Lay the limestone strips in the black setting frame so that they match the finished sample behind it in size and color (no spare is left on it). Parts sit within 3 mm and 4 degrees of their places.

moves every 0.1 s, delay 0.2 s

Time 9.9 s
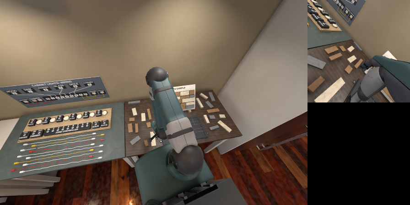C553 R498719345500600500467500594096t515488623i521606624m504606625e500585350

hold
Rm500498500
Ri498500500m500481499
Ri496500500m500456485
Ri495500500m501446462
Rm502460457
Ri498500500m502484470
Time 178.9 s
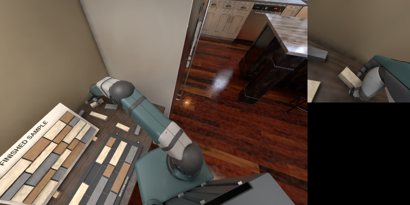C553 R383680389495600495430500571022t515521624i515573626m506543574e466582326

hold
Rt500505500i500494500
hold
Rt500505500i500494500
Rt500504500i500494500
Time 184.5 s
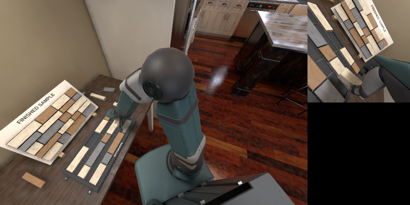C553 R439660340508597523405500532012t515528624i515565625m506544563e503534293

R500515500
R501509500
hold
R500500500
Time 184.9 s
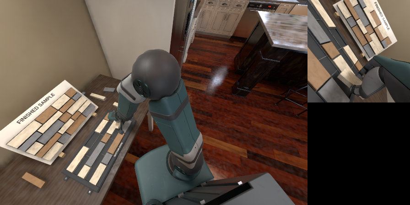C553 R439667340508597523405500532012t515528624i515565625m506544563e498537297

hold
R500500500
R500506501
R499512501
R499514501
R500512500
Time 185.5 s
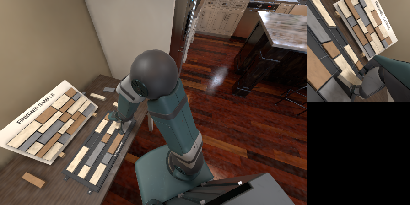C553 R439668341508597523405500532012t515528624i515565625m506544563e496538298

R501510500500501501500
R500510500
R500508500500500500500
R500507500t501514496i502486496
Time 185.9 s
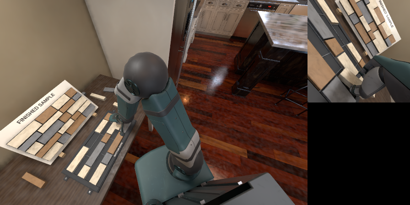C553 R439674341508597523406500533012t515528624i515565625m506544563e492541302

Rt501505499i501495499
Rt500499500i500501500
Rt500497500i500503500
Rt500496500i500505500
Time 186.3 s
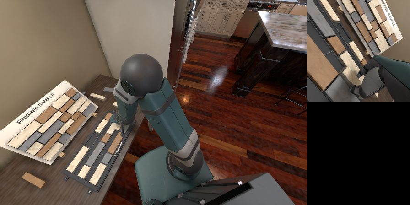C553 R439676341508597523406500533013t515527624i515565625m506544563e489543303

Rt500495500i500507500m500499505
Rt501495500i500507500m500500506
Ri500506500m500500506
Rt500499500i500504500m500500506
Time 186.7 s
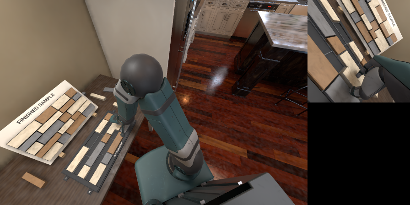C553 R439676341508597523406500533019t515523624i515569625m506544564e490543303

Rm500499505
Ri500501500
Rm500500502
Ri500499500
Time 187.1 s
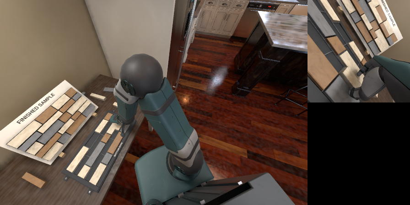C553 R439676341508597523406500533024t515520624i515575625m506543572e490543303

R500499500t500498500i500501500
R500492500t500497500i499500500
R500483500t500499500i500501500
R502476502t500506500i500495500m500500499
R504473507501501500500t500502500i500497500m499500500
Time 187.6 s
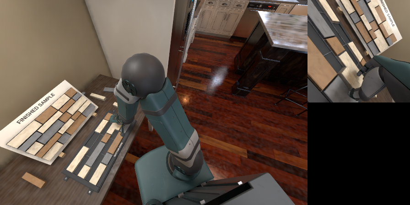C553 R439674341508597523406500533026t515518624i515576625m506543574e491542302

R508479519503502499500t501507499i501493499m500500499
R513488531504502498500t500499500i500501500m500500501
R516496540506503497500i500501500
R518499545507503497500
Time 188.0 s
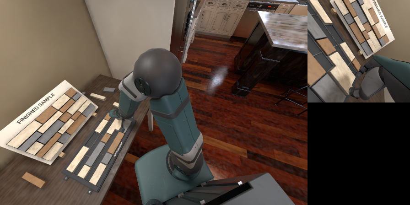C553 R441665346509596525406500534018t516524624i516570625m506543574e498537298

R520500546508502497500
R520501546508502497500
R520501543508502497500
R518501539507501497500
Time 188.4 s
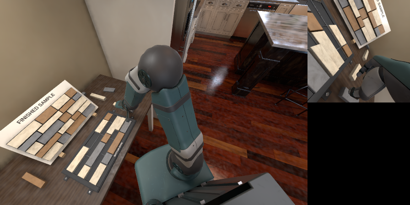C553 R448664364514593534407500537021t515521624i515573625m506543575e500538304

R513504527505501498500
R508507515503500499500
R504505507
R502502503501500500500
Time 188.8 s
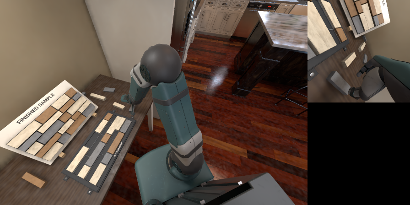C553 R454666378517590541408500539021t515521624i515573625m506543575e500541311

hold
hold
R501511500
R501522501
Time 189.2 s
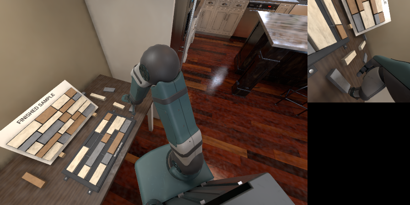C553 R455667379518589542408500539021t515521624i515573625m506543575e500542312

R500526501
R500523501
R501519500500500500500
R500515500499501500500
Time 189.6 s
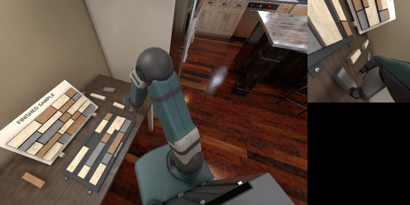C553 R455675379518589542408500539021t515521624i515573625m506543575e497546317

R500508501495505502500
R500502502491510505500
R500499502489513506500
R500499502489514507500
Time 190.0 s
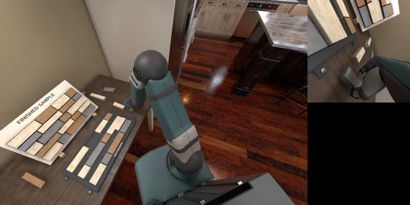C553 R455680379518591537410500544021t515521624i515573625m506543575e494550321

R501499502490515507500
R501499502490515507500
R501499502491516508500
R501500502492516508500
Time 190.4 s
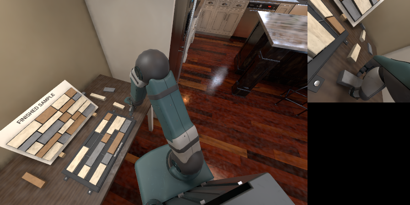C553 R455680379515597519421500562021t515521624i515573625m506543575e495550321

R502500502492516508500
R502500502493516508500
R502500502494516509500
R502500501494516509500
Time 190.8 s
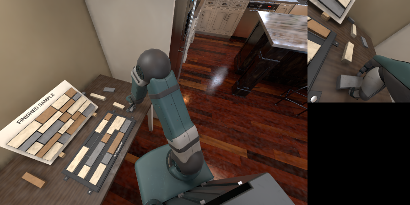C553 R455680380506600504438500578022t515521624i515573625m506543575e496550322

R503500501494516509500
R503500501495516510500
R503500501496516510500
R503500500497515511500
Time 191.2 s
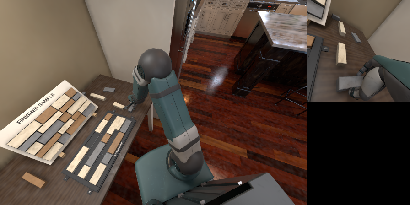C553 R455680380492600496458501591023t515520624i515573625m506543575e497550323

R503501500497515511500
R503501500497515512500
R503501500498515512500t501501500i499499501
R503501500499513512500
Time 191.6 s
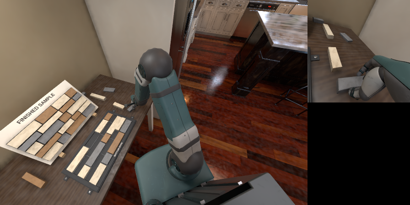C553 R456680380475597494479500598023t515520624i515573625m506543575e498550323

R502500500499507506500
R500500500500500499500
R499499501501492493500i500498499
R498499501502488489500t501501500
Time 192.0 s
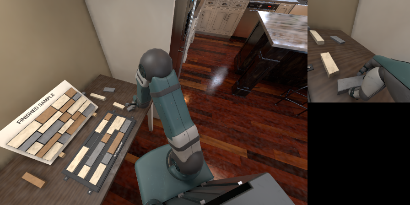C553 R456680380463593497493500600023t515520624i515574626m506543575e498551324

R498499501502486488500
R498499500503485488500
R497499500503484488500i500501500
R497499500504484489500t499500500
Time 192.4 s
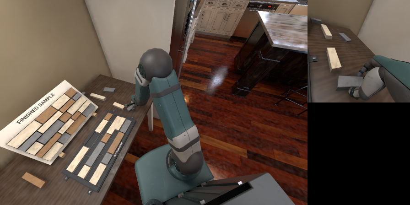C553 R456680380478597494476500597021t516521624i515572625m506543575e498550324

R498500499504484490500
R498500499505484490500
R498499499505484491500
R498500499506485491500
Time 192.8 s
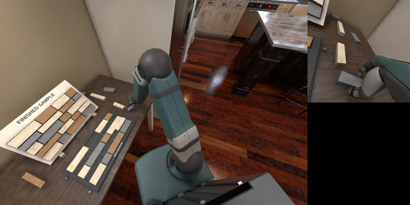C553 R456680380495600497454500589022t515521624i515573625m506543575e497550323

R498500498506486492500
R499500498505489494500
R499500499503494497500
R500500500501498499500
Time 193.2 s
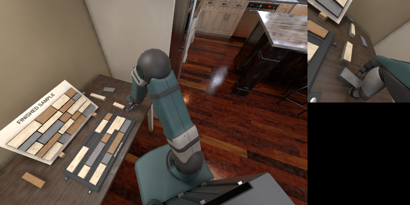C553 R455680380507600506436500577022t515521624i515573625m506543575e496550322

R500500500
hold
Rt500505500i500495500
hold
Rt500505500i500495500
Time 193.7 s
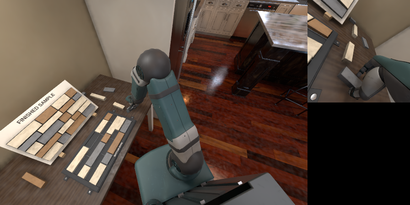C553 R455680380508599508433500575022t515521624i515573625m506543575e496550322

Rt500504500i500495500
Rt500504500i500495500
Rt500501500i500499500
Rt501507498i501493498m500500498
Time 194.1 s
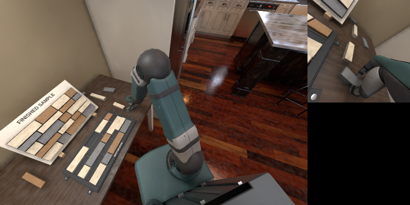C553 R455680380508599507433500575013t515527625i515567626m506543575e496550322

Rt501514496i502486496m500500497
Rt502518494i503482494m500500497
Rm500500497
R500498500t502518495i503482494m500500497
R500490500i502482494m500500497
R499479498m500500497
R495468492499499500500
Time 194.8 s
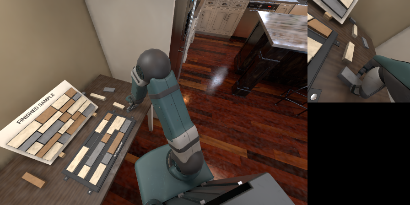C553 R455680380508599507433500575011t515528624i516565625m506544570e496550322

R490462484499498501500m500500497
R483470472498497502500
R477482461497496503500m500500497
R473492456496495503500
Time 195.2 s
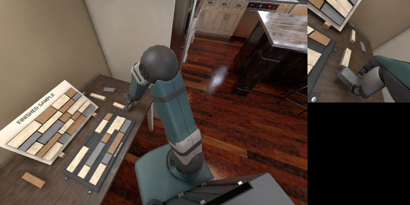C553 R453668376507599507432500574011t515528624i515565625m506544567e500543313

R471497454496494503500
R470498452496494503500m500501499
R470498451496494504500
R470498451496494504500
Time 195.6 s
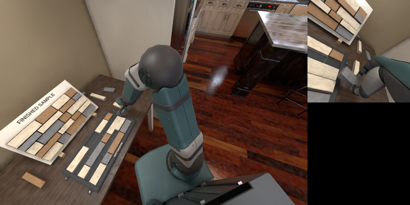C553 R443663359503600503427500569011t515528624i515565625m506544564e500538304

R469498451496493503500
R470498451496493503500
R470498451496493503500
R469497451495494503500
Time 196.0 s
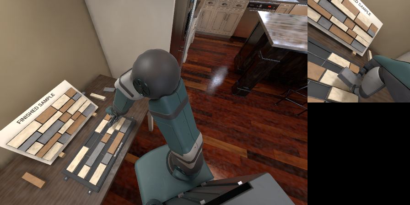C553 R431663340499600498421500562012t515528624i515565625m506545563e497537297

R469497450495494503500
R469498450495494503500
R470498450495494503500
R470498450495494503500
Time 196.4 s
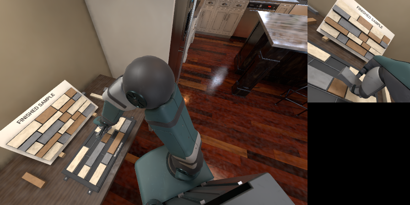C553 R419662320495600491416501554012t515528624i515565625m506545563e494537291

R470498450495494503500
R470498451495495503500
R471498451495495503500
R473501454495496503500
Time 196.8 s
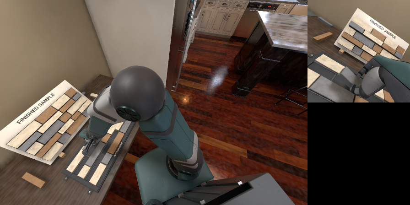C553 R407661301493599485411501546012t515528624i515565625m506545563e489538285

R477506461495497503500
R485513474
R493517487
R498512495
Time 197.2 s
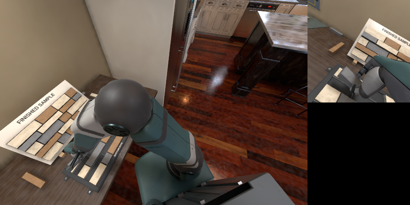C553 R396662283491597478409501541012t515528624i515565625m506545563e483541280

hold
R500500499500500501500
R500499499
hold
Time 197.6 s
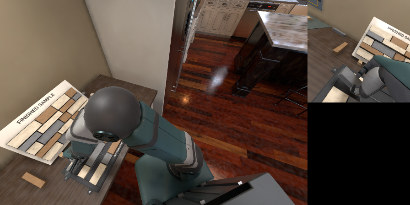C553 R394666279490597476409501541012t515528624i515565625m506545563e478544279

hold
hold
R501505500501499499500t501518494m500501499
R501510501502498499500
R501512501
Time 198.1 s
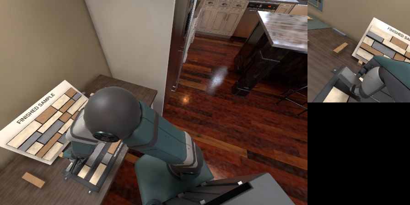C553 R394666279489597476409500540012t515528624i515565625m506545563e478544279

R500512500
R500511500
R500511500
R501508500
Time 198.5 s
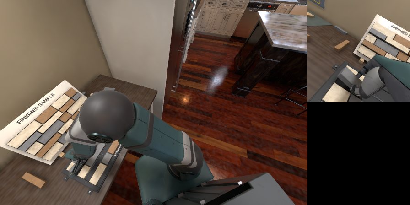C553 R394672279491597478408500539012t515528624i515565625m506546562e475547279

R501507500
R501506500
R500505500t500513496i502486496
R500503500t500505499i501495499
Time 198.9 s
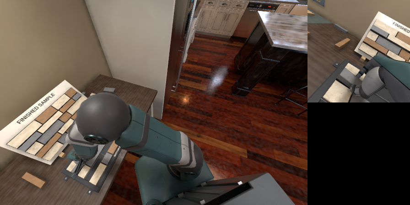C553 R395675280491597478408500539012t515528624i515565625m506546562e472549280

Rt500499500i500501500
Rt500497500i500503500
Rt500495500i500505500
Rt500494500i500505500m500499505
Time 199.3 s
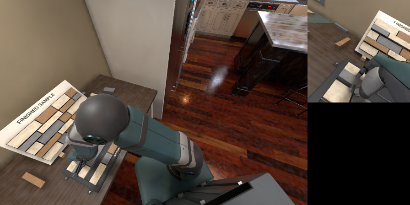C553 R395676280491597478408500539014t515527624i515567625m506545562e471550280

Rt500496500m500499506
Rm500500506
Rm500500506
Rm500499505
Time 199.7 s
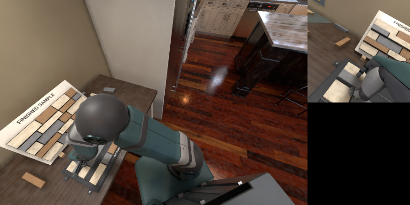C553 R395676280491597478408500539022t515521624i515572625m506544567e471550280

Rm500499504
hold
hold
R500490500
R500480499t500494500i500506500
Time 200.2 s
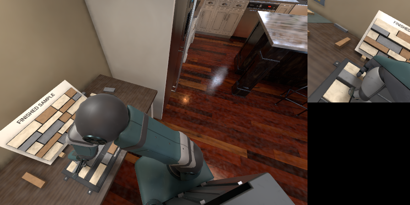C553 R395676280491597478408500539022t515521624i515573625m507543573e471550280

R498473495501498500500
R493472489502495499500i500504500
R485481477504490498500
R480491467506485498500
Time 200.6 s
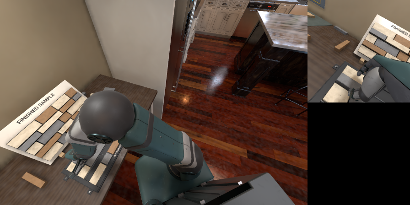C553 R394670279491597478407500538028t515517624i515577625m507544574e476546279

R477498461507483498500
R476499459507482499500
R476499458507482499500
R476499457507483500500
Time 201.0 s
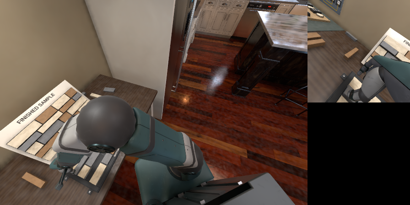C553 R387665267497599484402500520030t515515624i515578625m507544574e475546274

R475500456507483501500
R475500456507483501500
R476500455507483501500
R476500454507483502500
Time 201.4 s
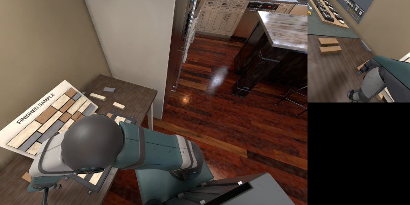C553 R377664250501600495400500494030t515515624i515578625m506544574e469552267

R475500454507483503500
R475500454507483503500
R476500455507484504500
R478500459506485504500
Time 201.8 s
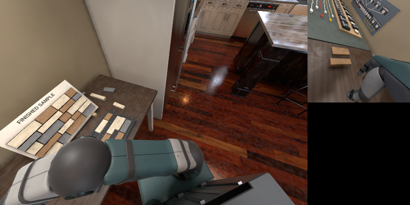C553 R366665232499600506405501469030t515515624i515578625m506544574e463561259

R485503470504489503500
R492506483502494502500
R497505493
hold
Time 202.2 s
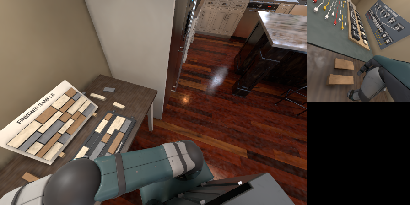C553 R357665217493599514414501450030t515515624i515578625m506544574e458571252

hold
hold
R501511498
R502521497
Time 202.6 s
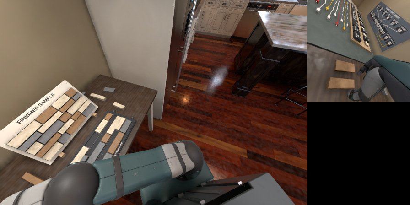C553 R356666215492599514414500448030t515515624i515578625m506544574e457572251

R502525497
R501522498
R501519499
R500516499499501500500
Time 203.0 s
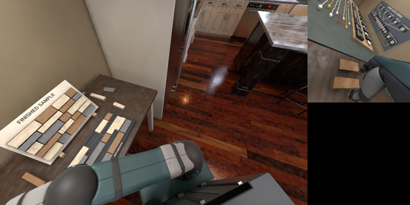C553 R356673214492599514415500448030t515515624i515578625m506544574e455576250

R500510500496505499500
R499503501493510497500
R499500502491513496500
R500499502491514496500
